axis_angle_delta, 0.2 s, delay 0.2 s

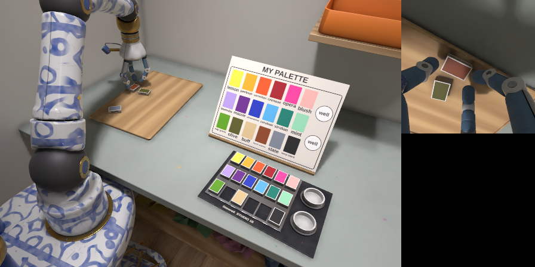R 560 137 42, 1 0 -100, 100 -7 1, 38, tips 0 -51 148, 13 7 147, -13 8 147. Base. Camera -199 -407 540, 72 26 -64, 37 -93 4

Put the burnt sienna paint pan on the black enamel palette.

position: 0.2 0.0 -0.9; rotation: 0.08 -0.06 1.00 0.5; gripper: 3.8; thumb: 0.0 0.0 0.0; index: -0.1 0.0 0.1; middle: 0.0 -0.1 0.0
